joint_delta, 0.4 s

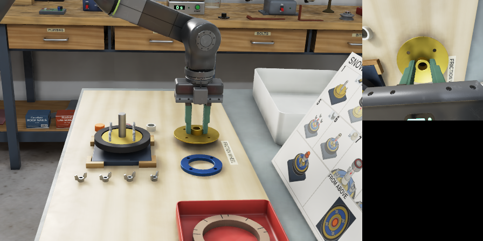R joints -12 56 56 0 68 -79, 707 68 47, 0 0 -100, 100 2 0, 29. Torso joints 436. Base. Camera 581 -1016 500, 7 93 -37, 100 -7 4

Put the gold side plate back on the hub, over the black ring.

R501446484500570499490 B500500500
